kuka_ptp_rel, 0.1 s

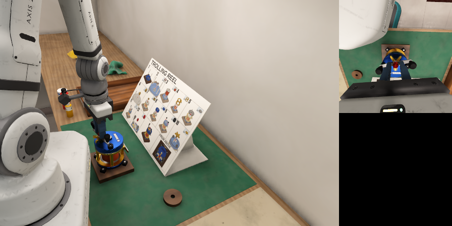R joints -62 21 146 -1 13 -140, 199 265 960, 0 0 -100, -39 92 0, 24. Torso joints 605. Base. Camera 241 -365 1450, 23 80 -55, 97 -23 7

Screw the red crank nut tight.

PTP_REL {A1 -0.17, A2 -0.15, A3 0.11, A4 -0.36, A5 -0.02, A6 0.47}
